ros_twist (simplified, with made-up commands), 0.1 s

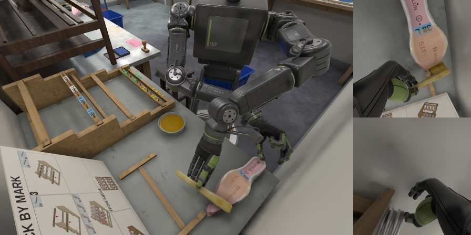R 530 252 853, 96 6 -27, -4 99 10, 40, tips 14 19 124, 23 74 125, 6 75 125, -10 40 66, -21 39 60. L 699 41 881, 91 -20 -36, 35 -9 93, 4, tips 15 -37 125, 21 -56 127, 4 -58 125, -13 -57 122, -28 -65 110. Base. Camera 901 40 1387, -63 -21 -75, -31 95 -1

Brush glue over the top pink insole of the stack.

right_twist: {linear: {x: 0.000, y: 0.000, z: 0.000}, angular: {x: 0.00, y: 0.00, z: 0.00}}
right_gripper: {position: 0.042}
right_thumb: {thumb_x: 0.000, thumb_y: 0.000, thumb_z: 0.000}
right_index: {index_x: 0.000, index_y: 0.000, index_z: 0.000}
right_middle: {middle_x: 0.000, middle_y: 0.000, middle_z: 0.000}
right_ring: {ring_x: 0.000, ring_y: 0.000, ring_z: 0.000}
right_little: {little_x: 0.000, little_y: 0.000, little_z: 0.000}
left_twist: {linear: {x: -0.008, y: -0.095, z: -0.030}, angular: {x: 0.05, y: -0.03, z: 0.00}}
left_gripper: {position: 0.000}
left_thumb: {thumb_x: 0.010, thumb_y: -0.036, thumb_z: -0.020}
left_index: {index_x: 0.000, index_y: 0.000, index_z: 0.000}
left_middle: {middle_x: 0.000, middle_y: 0.000, middle_z: 0.000}
left_ring: {ring_x: 0.000, ring_y: -0.014, ring_z: -0.008}
left_little: {little_x: 0.000, little_y: 0.000, little_z: 0.000}
cmd_vel: {linear: {x: 0.000, y: 0.000}, angular: {z: 0.00}}
